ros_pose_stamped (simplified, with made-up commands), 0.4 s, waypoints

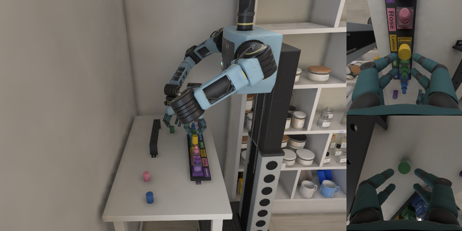R 354 -218 61, 0 0 -100, -88 -48 0, 40, tips 18 -28 131, 19 28 131, -19 28 131, -19 -28 131. L 251 -15 133, -1 0 -100, 100 -5 -1, 29, tips 19 23 131, 19 -22 131, -19 -21 130, -19 21 130. Base. Camera 373 977 741, -1 -89 -46, -100 4 -4
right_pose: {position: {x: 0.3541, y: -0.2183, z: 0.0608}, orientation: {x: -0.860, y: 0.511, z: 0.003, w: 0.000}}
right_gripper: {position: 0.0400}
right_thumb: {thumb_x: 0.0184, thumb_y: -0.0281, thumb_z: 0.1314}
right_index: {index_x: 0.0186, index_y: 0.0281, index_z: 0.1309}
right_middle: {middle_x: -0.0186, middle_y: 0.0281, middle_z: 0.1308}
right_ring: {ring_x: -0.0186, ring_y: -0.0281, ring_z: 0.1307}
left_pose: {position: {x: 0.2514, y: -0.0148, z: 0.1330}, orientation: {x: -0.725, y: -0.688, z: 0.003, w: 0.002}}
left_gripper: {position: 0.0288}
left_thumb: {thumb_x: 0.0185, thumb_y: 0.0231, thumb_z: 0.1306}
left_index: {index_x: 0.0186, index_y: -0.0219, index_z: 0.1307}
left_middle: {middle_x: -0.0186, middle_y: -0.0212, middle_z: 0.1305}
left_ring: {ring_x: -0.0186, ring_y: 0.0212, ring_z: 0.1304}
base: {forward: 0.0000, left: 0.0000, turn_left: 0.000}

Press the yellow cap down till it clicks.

right_pose: {position: {x: 0.3544, y: -0.2179, z: 0.0614}, orientation: {x: -0.860, y: 0.511, z: 0.002, w: 0.000}}
right_thumb: {thumb_x: 0.0184, thumb_y: -0.0286, thumb_z: 0.1306}
right_index: {index_x: 0.0186, index_y: 0.0277, index_z: 0.1310}
right_middle: {middle_x: -0.0186, middle_y: 0.0276, middle_z: 0.1309}
right_ring: {ring_x: -0.0186, ring_y: -0.0276, ring_z: 0.1308}
left_pose: {position: {x: 0.2520, y: -0.0141, z: 0.1360}, orientation: {x: -0.726, y: -0.688, z: -0.002, w: 0.004}}
left_gripper: {position: 0.0198}
left_thumb: {thumb_x: 0.0185, thumb_y: 0.0180, thumb_z: 0.1309}
left_index: {index_x: 0.0186, index_y: -0.0154, index_z: 0.1307}
left_middle: {middle_x: -0.0186, middle_y: -0.0151, middle_z: 0.1306}
left_ring: {ring_x: -0.0186, ring_y: 0.0152, ring_z: 0.1305}
base: {forward: -0.0002, left: 0.0002, turn_left: 0.000}
